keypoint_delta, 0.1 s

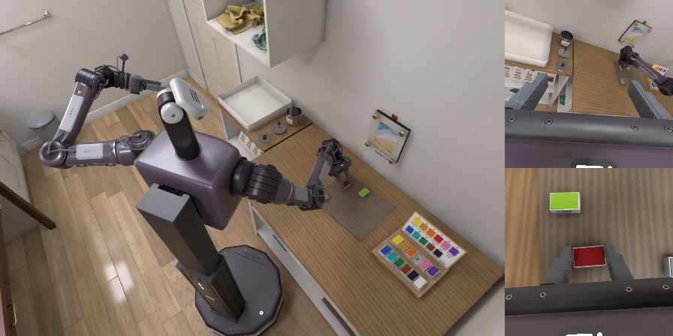R 319 1226 843, 36 83 -44, -77 0 -63, 44. L -463 718 1035, 84 48 24, 44 -36 -82, 110. Base. Camera 1260, -9 78 62, 99 11 0

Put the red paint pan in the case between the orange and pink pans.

R504478491496499497503499503 L500500500500500500500500500 B500500500
